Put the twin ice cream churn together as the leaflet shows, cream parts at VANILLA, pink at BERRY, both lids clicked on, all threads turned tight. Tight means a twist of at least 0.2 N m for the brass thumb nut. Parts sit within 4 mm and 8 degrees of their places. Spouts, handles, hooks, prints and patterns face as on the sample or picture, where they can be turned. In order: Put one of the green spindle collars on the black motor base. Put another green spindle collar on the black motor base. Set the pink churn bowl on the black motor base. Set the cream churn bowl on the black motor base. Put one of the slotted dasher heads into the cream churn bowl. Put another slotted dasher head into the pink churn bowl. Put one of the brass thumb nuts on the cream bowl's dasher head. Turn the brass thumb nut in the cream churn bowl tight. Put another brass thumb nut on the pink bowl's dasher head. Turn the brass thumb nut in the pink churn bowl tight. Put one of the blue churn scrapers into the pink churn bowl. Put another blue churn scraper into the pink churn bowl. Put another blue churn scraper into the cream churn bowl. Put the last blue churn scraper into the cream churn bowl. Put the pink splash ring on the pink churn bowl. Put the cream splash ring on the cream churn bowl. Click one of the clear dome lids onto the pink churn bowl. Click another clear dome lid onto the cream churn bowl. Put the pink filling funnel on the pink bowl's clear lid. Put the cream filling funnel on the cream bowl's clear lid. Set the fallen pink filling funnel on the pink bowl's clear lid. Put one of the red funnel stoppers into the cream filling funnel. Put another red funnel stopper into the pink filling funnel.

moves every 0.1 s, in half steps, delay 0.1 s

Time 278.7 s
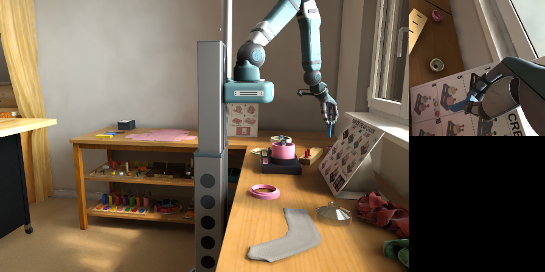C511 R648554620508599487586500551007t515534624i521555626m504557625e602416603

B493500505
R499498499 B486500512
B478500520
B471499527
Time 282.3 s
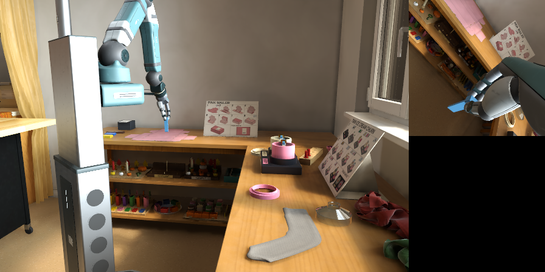C511 R451554668515599498515500599007t515534625i520555626m504557625e437416623

B546501528
Rt503515495i500486494 B551501529
B556502531
B560502535
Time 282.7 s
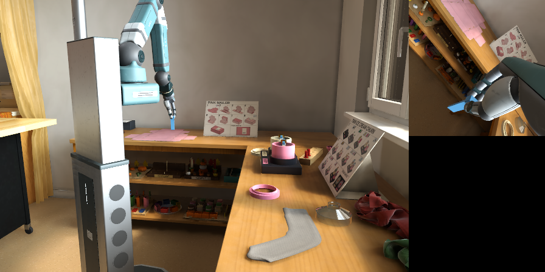C511 R459554685516599499509500600007t515534625i522554626m504557625e448416639

B563503534
B566503535
R499500501 B569503535
B571503535
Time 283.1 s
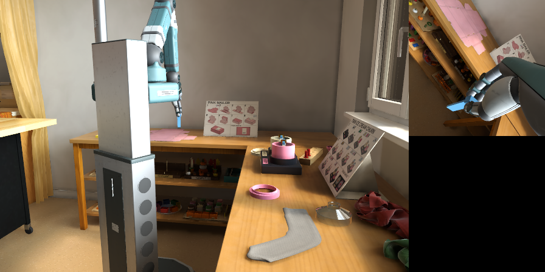C511 R466554708516599500499500600007t515533625i523554625m504557625e460416662

B573504536
B574504536
B575503534
B575503533
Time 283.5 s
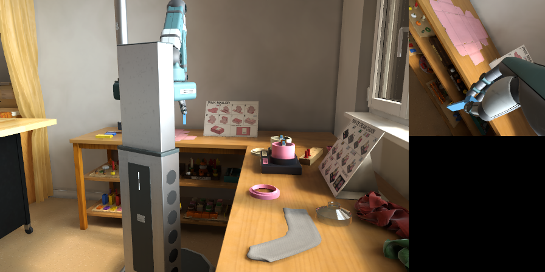C511 R472554736515599502488500599007t515533625i523554625m504557625e471416690

B574503534
B572503533
B570503532
B569503531
